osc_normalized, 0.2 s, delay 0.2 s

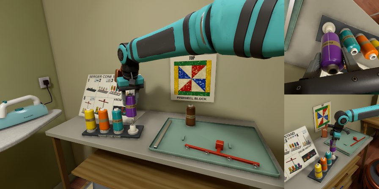R 615 394 171, 23 11 -97, -43 90 0, 47. Camera -54 282 379, 96 8 -25, 7 -100 -6

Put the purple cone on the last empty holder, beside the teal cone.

[0.001, -0.001, -0.113, 0.000, 0.000, 0.000, 0.32]
